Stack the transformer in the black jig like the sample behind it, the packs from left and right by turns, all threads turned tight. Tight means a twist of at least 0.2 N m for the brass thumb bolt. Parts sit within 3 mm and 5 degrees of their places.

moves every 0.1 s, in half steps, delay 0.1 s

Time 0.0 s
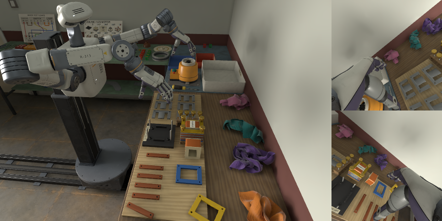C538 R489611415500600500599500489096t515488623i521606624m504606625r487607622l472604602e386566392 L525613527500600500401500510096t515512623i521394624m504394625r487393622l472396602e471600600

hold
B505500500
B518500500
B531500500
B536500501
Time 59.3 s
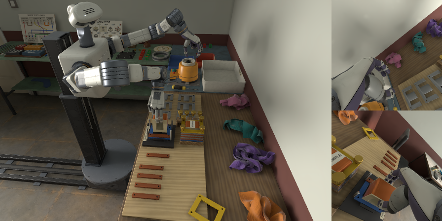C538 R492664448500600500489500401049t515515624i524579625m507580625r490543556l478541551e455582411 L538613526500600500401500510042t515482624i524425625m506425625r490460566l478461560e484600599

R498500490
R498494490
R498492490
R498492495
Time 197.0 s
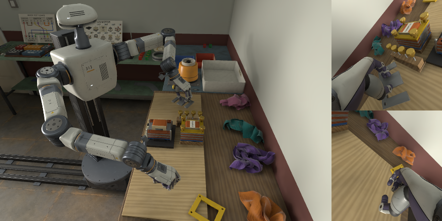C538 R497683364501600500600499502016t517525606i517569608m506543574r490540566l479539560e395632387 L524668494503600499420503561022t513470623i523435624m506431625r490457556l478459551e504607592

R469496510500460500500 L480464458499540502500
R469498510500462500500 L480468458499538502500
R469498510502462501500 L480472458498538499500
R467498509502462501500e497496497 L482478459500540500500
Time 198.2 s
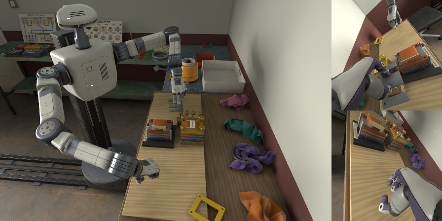C538 R479681370501600500568500574016t517525606i517569608m506543574r490540566l479539560e393633386 L512657468500600498490502599022t513470623i523435624m506431625r490457556l478459551e511601576

R469498510499462502500 L482498459498538499500
R469496510500462500500 L480498458498538499500e511502452
R469496510502462501500 L479498460500538500500
R468498512500462500500 L480496458500540500500
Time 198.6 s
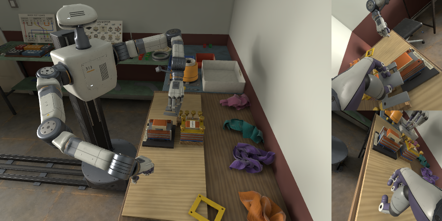C538 R472680373500600500542500591016t517525606i517569608m506543574r490540566l479539560e394632387 L508657459500600497521503598022t513470623i523435624m506431625r490457556l478459551e514602563

R468498512500462500500 L480498458500540500500
R469498510499464502500e501490498 L482498459500540500500
R474498510501468503500 L480500458500538500500
R484498506500480500500 L480500458498538499500
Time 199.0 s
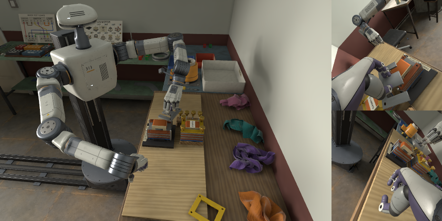C538 R465680375500600500516500599016t517525606i517569608m506543574r490540566l479539560e394631386 L504657450499600498548502588022t513470623i523435624m506431625r490457556l478459551e516605550

R493500501500492500500 L480502458498540499500
L480502458500540500500
L480504458501540498500e490508425
L480506458501538498500e487506424
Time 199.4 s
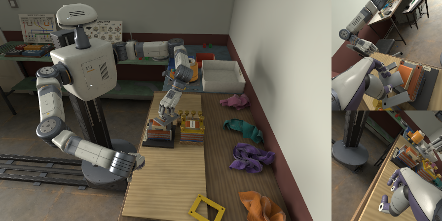C538 R464680375500600500510500599016t517525606i517569608m506543574r490540566l479539560e394631387 L499658441498600498570503571022t513470623i523435624m506431625r490457556l478459551e515609536

L480504458500538500500e483510422
L479504460500538500500e479514425
L481506460500538500500e474508422
L480504458498540499500
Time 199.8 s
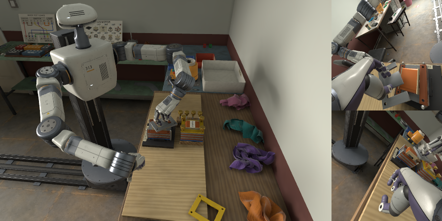C538 R464680375500600500510500599016t517525606i517569608m506543574r490540566l479539560e394631387 L496659433498600499586502552022t513470623i523435624m506431625r490457556l478459551e512611524

L480504458499540497500
L479506460501540498500
R499498502 L480514462501538498500
L482528463500534500500
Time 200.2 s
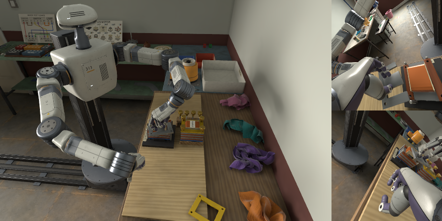C538 R464680375500600500511500599016t517525606i517569608m506543574r490540566l479539560e394631386 L492660425498600499597502525022t513470623i523435624m506431625r490457556l478459551e505613507

L484540467500530500500
R500500500 L490542484500524500500
L494534504501516498500
L500520524
